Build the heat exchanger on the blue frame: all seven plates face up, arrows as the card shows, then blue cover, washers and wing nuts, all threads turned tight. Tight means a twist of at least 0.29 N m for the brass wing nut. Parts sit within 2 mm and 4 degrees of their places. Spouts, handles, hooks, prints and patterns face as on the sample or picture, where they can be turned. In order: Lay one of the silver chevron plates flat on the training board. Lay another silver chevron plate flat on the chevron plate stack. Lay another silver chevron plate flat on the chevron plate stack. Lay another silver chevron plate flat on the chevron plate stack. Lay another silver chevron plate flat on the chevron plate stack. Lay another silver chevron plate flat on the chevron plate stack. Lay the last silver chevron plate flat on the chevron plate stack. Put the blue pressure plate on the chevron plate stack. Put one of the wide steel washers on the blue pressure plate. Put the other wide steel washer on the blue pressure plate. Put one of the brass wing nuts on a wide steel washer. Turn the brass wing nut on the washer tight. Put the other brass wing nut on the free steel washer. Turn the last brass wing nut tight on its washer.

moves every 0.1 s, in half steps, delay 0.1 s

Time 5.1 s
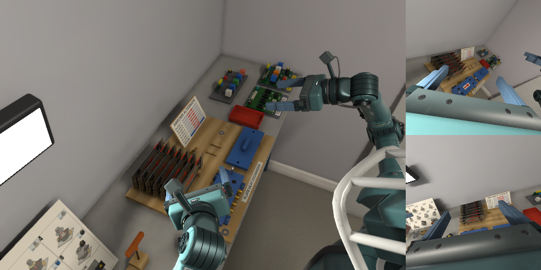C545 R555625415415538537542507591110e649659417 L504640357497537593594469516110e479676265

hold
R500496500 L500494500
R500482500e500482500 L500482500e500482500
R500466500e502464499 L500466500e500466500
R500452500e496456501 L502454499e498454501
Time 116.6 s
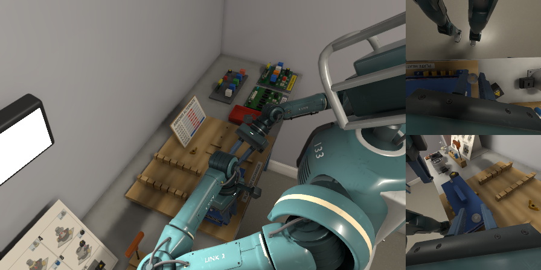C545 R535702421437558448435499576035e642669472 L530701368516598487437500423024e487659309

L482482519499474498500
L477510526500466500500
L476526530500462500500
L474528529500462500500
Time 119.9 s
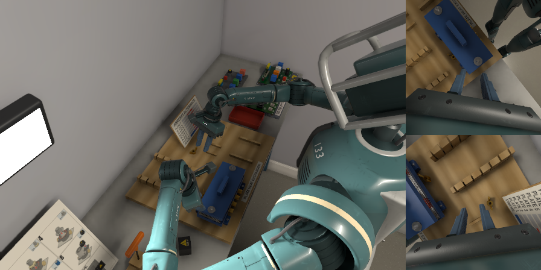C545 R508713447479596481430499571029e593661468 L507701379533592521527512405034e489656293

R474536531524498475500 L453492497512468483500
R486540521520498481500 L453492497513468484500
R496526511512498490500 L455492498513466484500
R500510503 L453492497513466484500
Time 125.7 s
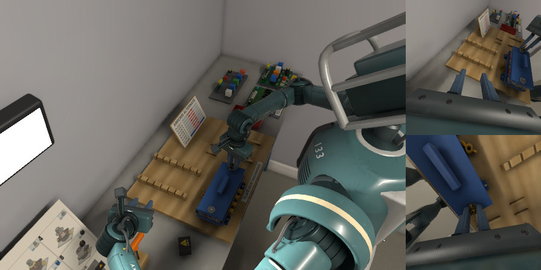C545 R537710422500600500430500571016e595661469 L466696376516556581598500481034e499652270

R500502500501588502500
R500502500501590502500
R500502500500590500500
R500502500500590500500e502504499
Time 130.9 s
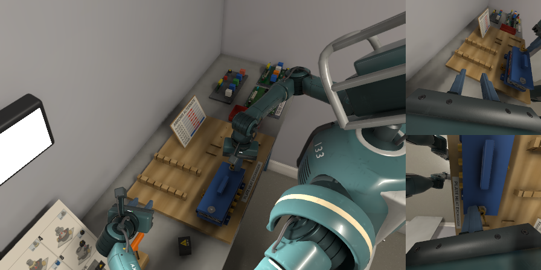C545 R539708417500600500401500514000e593652472 L466696376516556581598500481034e499652270

R461500509500466500500
R466500522500464500500
R477500532500464500500
R493500539501464502500
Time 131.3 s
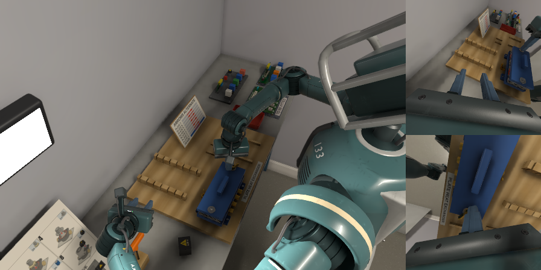C545 R532708419501600500401501487000e588650469 L465696376516556581598500481034e499652270

R506500542501466502500
R522500534500466500500
R532500520500464500500
R538502508500464500500
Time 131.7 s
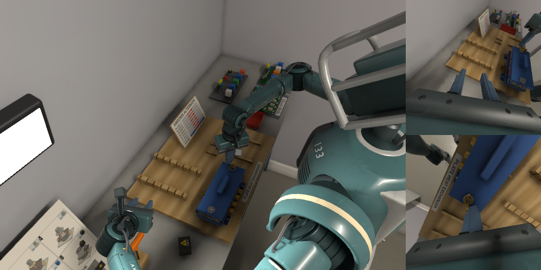C545 R534708427500600500408500462000e592648473 L465696376516556581598500481034e499652270

R539502494499464498500
R533500481499464498500
R523500468500466500500
R510500461500466500500
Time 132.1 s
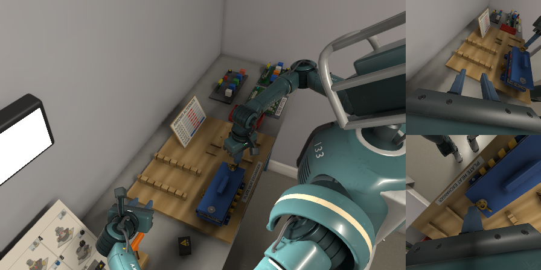C545 R541708425500600500421500438000e597647475 L465696376516556581598500481034e499652270

R493500459500464500500
R478500466500464500500
R467500475500466500500
R462500492500466500500
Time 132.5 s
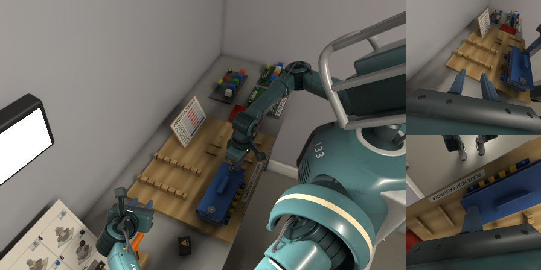C545 R539709417500600500440500420000e592647473 L466696376516556581598500481034e499652270

R462500507500464500500
R466500522500464500500
R475500533500466500500
R492500538500466500500
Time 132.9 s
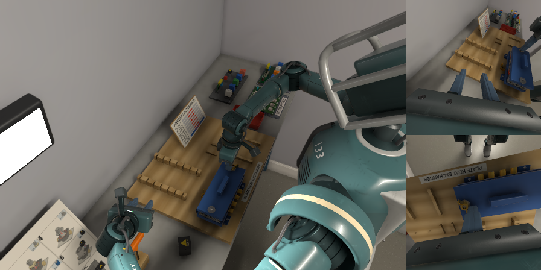C545 R532709420500600500464500407000e587646470 L466696376516556581598500481034e499652270

R506500539500464500500
R521500535500464500500
R532502523500464500500
R538502508500466500500
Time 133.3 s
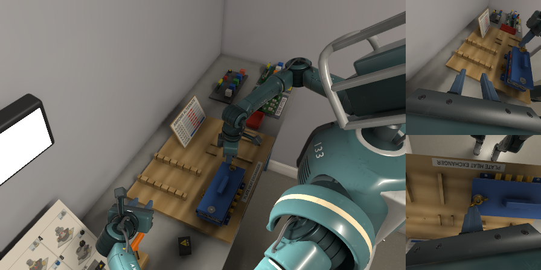C545 R534709427500600500490500401000e592644473 L465696376516556581598500481034e499652270

R540500496500466500500
R535500479500464500500
R523500468502464499500
R507502461502464499500
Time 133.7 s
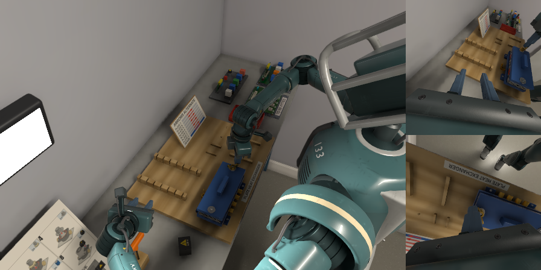C545 R541709425499600500516500401000e597643476 L466696376516556581598500481034e499652270

R502502455497466497500
R499500464496478498500
hold
R495488491
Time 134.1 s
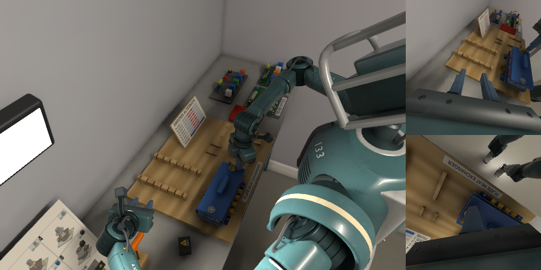C545 R542709420501600501535500406000e593643474 L466696376516556581598500481034e499652271

R492480496498500501540
R476482509500502503540
R460490520500502503540
R470498517500500500540
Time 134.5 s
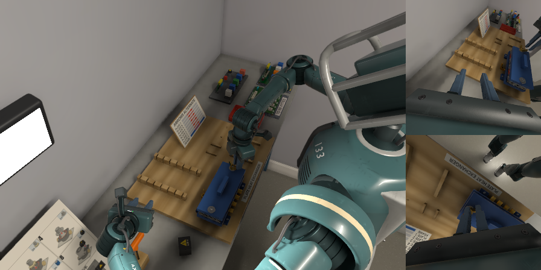C545 R541706420500600500535500406012e592642474 L466696376516556581598500481034e499652270

hold
hold
hold
hold
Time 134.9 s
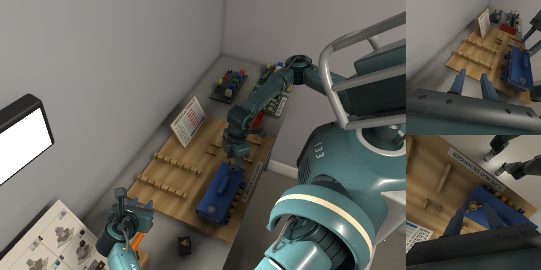C545 R537706422500600500535500406048e591641473 L466696376516556581598500481034e499652270

R500500500500474500500
R500502500498452501500
R500514500500462503500
R500524500500486503500
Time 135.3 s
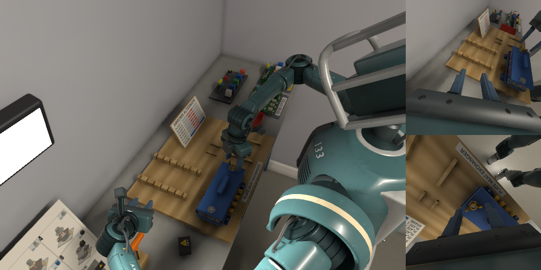C545 R537707422499600500554500416052e591641473 L466696376516556581598500481034e499652270

R502520499
hold
hold
R500500500500500500481
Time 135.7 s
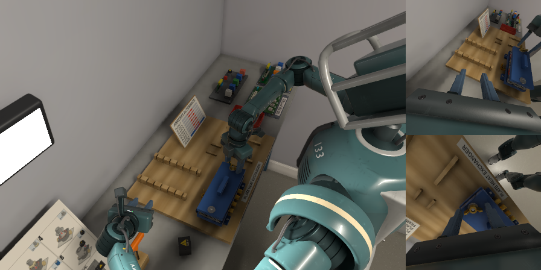C545 R537710422498600500557501418052e592643473 L466696376516556581598500481034e499652270

hold
hold
hold
R500500500500508500500
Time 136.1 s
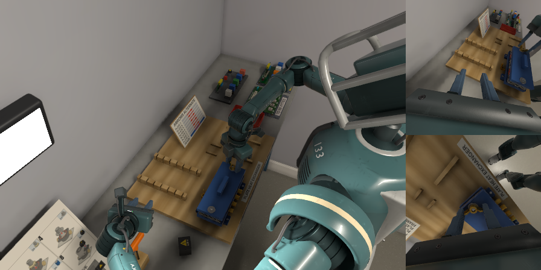C545 R537710422498600500556501417041e592643473 L466696376516556581598500481034e499652270

R500500500498546501500
R500500500498586501500
R500500500498606501500
R500500500497612500500
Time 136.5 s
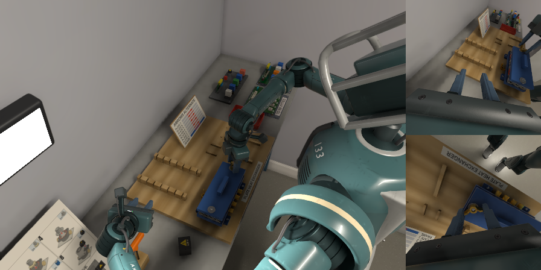C545 R537710422498600500518500402041e592644473 L466696376516556581598500481034e499652270

R500500500497612500500
R500500500497612500500
R500500500496612501500
R500500500496614501500
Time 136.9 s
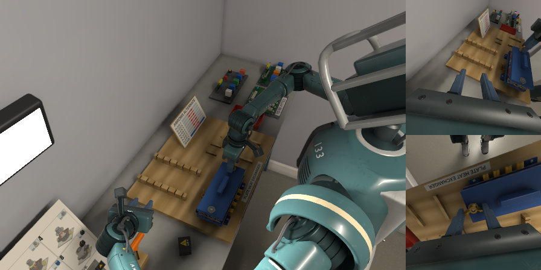C545 R537710422498600501441500420041e593648473 L466696376516556581598500481034e499652270

R500500500498612501500
R500500500498612501500
R502500499498612501500
R499500496498610501500
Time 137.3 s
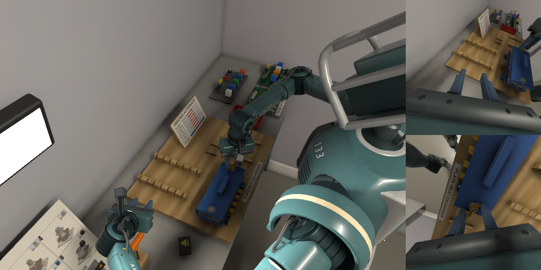C545 R537710422498600500401498490033e594652472 L466696376516556581598500481034e499652270

R499502498497588500500
R500502500497546500500
R501500502500512500500
R500500500
